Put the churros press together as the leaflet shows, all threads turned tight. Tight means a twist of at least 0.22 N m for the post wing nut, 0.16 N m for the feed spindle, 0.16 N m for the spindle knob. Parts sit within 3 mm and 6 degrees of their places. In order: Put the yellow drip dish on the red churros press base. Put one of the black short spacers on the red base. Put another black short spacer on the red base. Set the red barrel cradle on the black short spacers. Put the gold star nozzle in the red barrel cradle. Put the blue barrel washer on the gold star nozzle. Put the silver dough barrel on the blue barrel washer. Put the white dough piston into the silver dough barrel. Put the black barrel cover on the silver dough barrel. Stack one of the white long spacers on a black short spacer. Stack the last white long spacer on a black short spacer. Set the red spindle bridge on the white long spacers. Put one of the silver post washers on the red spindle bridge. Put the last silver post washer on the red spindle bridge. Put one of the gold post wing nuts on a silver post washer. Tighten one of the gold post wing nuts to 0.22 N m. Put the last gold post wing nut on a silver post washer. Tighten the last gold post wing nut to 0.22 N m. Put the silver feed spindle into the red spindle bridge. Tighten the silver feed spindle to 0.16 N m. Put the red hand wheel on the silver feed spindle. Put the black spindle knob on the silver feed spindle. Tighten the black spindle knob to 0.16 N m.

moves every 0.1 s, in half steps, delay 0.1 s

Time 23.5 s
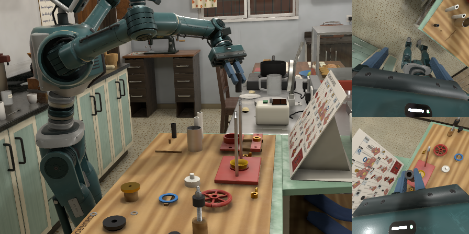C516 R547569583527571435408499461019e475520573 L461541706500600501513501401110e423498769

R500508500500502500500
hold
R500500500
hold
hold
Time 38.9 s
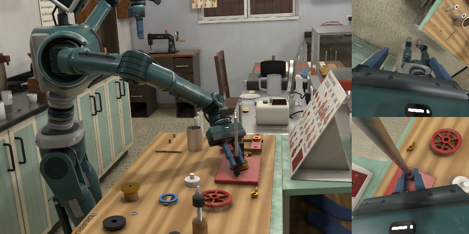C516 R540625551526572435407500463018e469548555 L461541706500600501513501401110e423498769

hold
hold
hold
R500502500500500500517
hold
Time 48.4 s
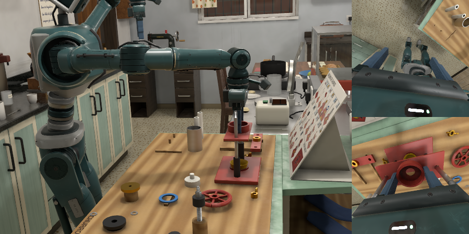C516 R543605569500600501477501403066e470544555 L461541706500600501513501401110e423498769

R500554500
R500540500
R500526500
R499510502
hold
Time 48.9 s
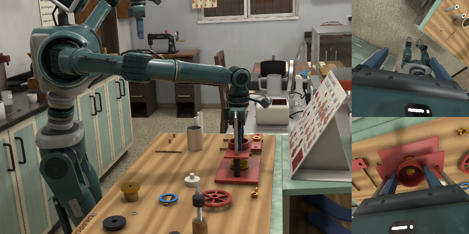C516 R543616569500600500477500403066e470548556 L461541706500600501513501401110e423498769

R500500500
hold
R500502500500500500517
hold
hold
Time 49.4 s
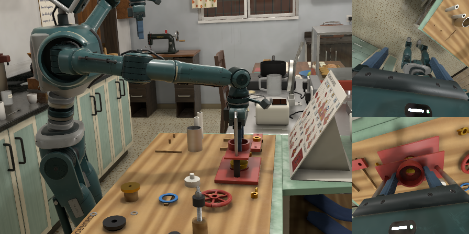C516 R543616569500600500477501403076e470548556 L461541706500600501513501401110e423498769

hold
hold
hold
R500476500
R500450500
R500428500e495462496
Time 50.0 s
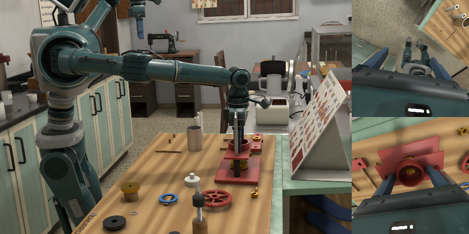C516 R543613569501600500477501403083e470546556 L461541706500600501513501401110e423498769

R494422504500500500495
R470436517500504500500
R440462530500510500500
R418490522500514500500
R408510505502516501500
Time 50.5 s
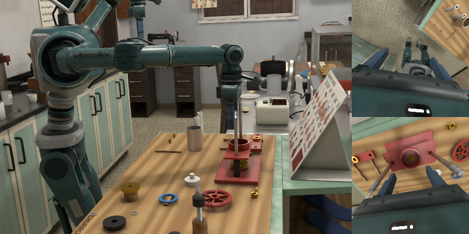C516 R534598574501600500473500404078e461539546 L461541706500600501513501401110e423498769

R409520479501516503500
R414522457501514503500
R412524447502514501500
R414524448502514501500
R416522447499514502500
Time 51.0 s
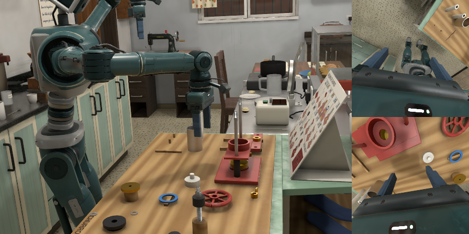C516 R510603564501600500459501409078e439543531 L461541706500600501513501401110e423498769

R414522446499516502500
R416520447500514500500
R416520447500514500500
R416520447501514503500
R416522447501514503500e405516497
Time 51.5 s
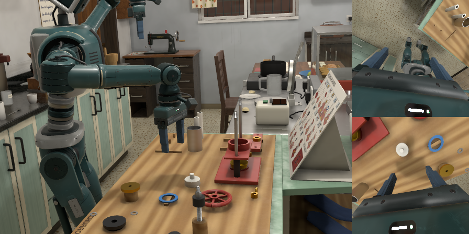C516 R488609549501600500447501415078e414546524 L461541706500600501513501401110e423498769

R414522446499514502500e403520502
R415522449500514500500e408518509
R419526451500516500500e413508514
R426532454500516500500e425506517
R452536470499512502500e456504511
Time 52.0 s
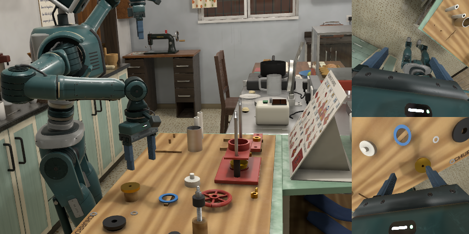C516 R465615534501600500435501424078e389550526 L461541706500600501513501401110e423498769

R480538487499508502500e488502503
R495526496
hold
R500500500
hold
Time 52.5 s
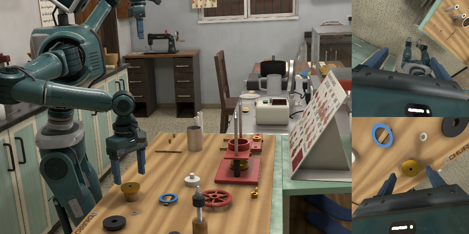C516 R461622531500600500432500427078e387550527 L461541706500600501513501401110e423498769

hold
R498518499
R498534499501502498500
R498534499
R500524500
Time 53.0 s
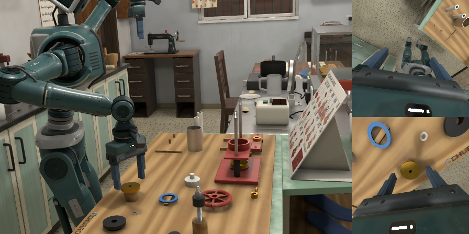C516 R461627531501600500431501427078e388550526 L461541706500600501513501401110e423498769

R500514500
hold
hold
R500498500500500500465
hold
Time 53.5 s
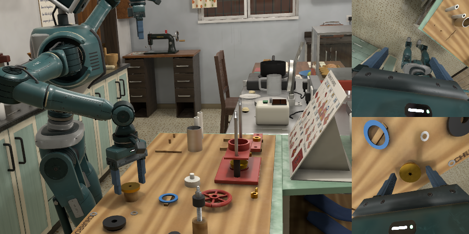C516 R461629531501600500431501427077e389550526 L461541706500600501513501401110e423498769

R500500500
hold
hold
hold
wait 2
R500476500
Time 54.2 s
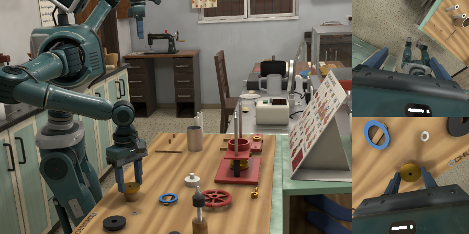C516 R461629531501600500431501427054e389550526 L461541706500600501513501401110e423498769

R500448500e482506505
R500430500e484508506
R509426504500502500500e493500501
R540440518500506500500e533496491
R573460533500506500500e572494482
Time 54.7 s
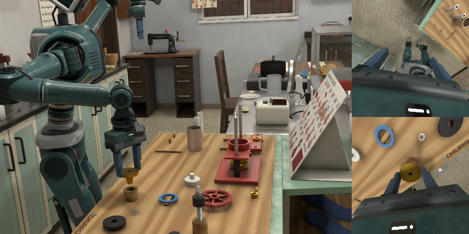C516 R462614532501600500430501428054e389550526 L461541706500600501513501401110e423498769

R594470540500506500500e596488482
R598478541500508500500e604488487
R599478542500508500500
R597480543500508500500
R597480543498508499500
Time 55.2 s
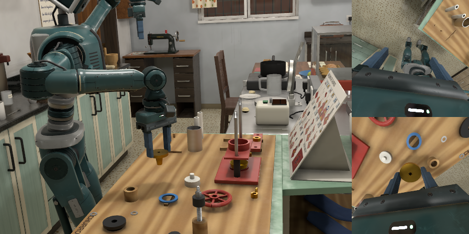C516 R487607544500600500425500433054e417546525 L461541706500600501513501401110e423498769

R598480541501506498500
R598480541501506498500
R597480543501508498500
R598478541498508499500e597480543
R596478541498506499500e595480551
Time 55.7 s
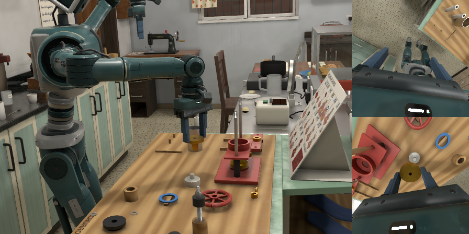C516 R514602556500600501421501439054e445542534 L461541706500600501512501401110e423498769

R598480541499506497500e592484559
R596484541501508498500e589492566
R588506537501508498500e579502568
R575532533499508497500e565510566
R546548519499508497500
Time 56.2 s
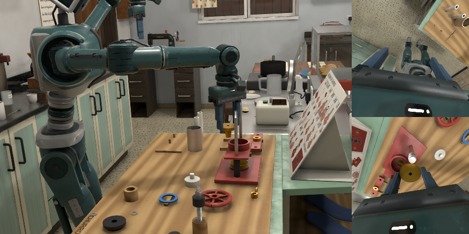C516 R539600568500600501417501445054e467541552 L461541706500600501513501401110e423499769

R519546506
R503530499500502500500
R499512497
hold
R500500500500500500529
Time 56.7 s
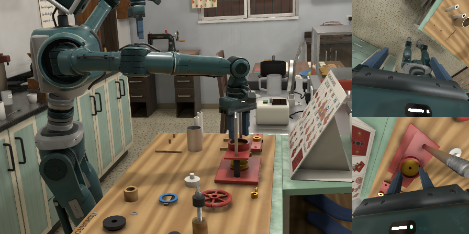C516 R543608570501600501415501447043e469544555 L461541706500600501513501401110e423499769

hold
hold
hold
hold
hold
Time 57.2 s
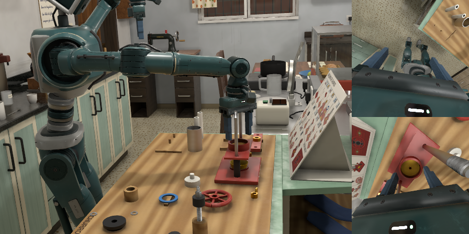C516 R543608570501600501415501447072e469544555 L461541706500600501513501401110e423499769

R500500500
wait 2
R500474500
R496448498500500500504
R481436494
R462444487
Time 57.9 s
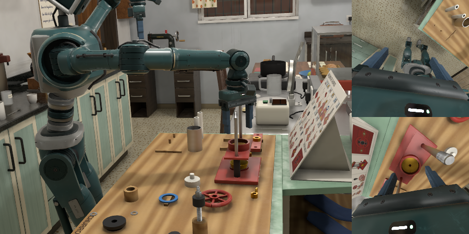C516 R541599569501600501415501448076e467540553 L461541706500600501513501401110e423499769

R439478479
R422518474499500502500
R416536471
R414538468
R415538464
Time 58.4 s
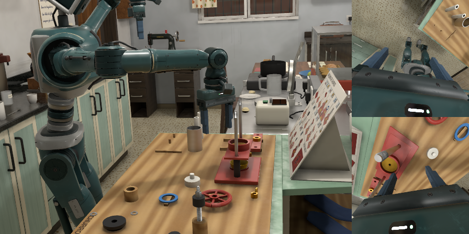C516 R521602561501600500415501448076e450541537 L461541706500600501513501401110e423499769

R422538459
R426538449
R431538443
R435538436
R441538432
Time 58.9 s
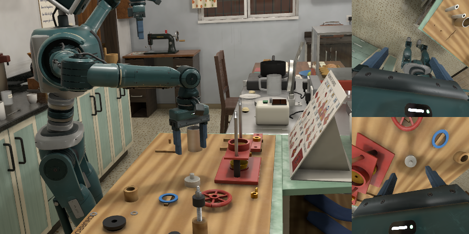C516 R502612547501600500415501448076e430546527 L461541706500600501513501401110e423499769

R445536427
R449536427
R453540429
R459546436
R473546457
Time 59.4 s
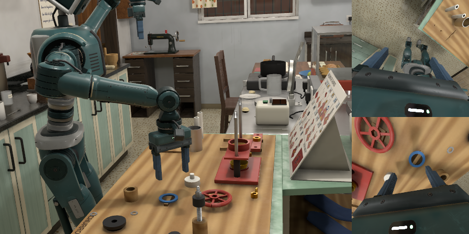C516 R489623527500600500415501447076e416548525 L461541706500600501513501401110e423499769

R488540482
R497524497
hold
hold
R500500500
hold
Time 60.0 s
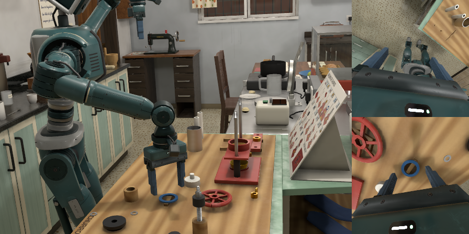C516 R487629525500600500415500448076e417548525 L461541706500600501513501401110e423499769

hold
R500518500
R499534502
R499534502
R500524500
R500512500
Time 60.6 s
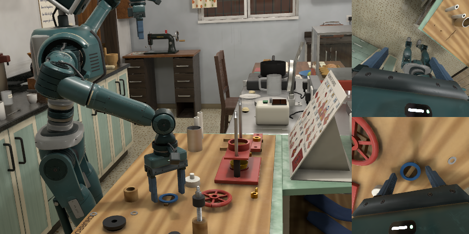C516 R487635525500600500415500448076e419548525 L461541706500600501513501401110e423499769

R500504500
hold
R500500500500500500466
hold
hold
hold
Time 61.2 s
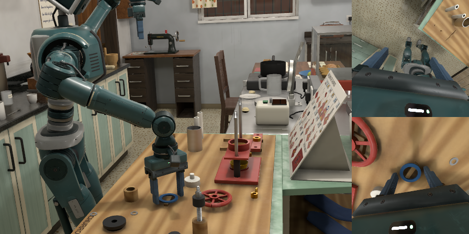C516 R487636525500600500415500448059e419548525 L461541706500600501513501401110e423499769

hold
hold
hold
hold
R500476500
R504450502
